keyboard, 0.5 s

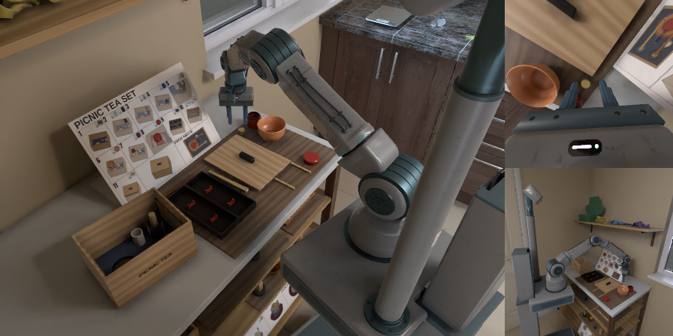R -75 810 1117, -1 100 0, -100 -1 3, 40. Base. Camera 892, -2 68 73, 100 3 0

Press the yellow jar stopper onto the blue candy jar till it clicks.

> d5 f8 w17 i1
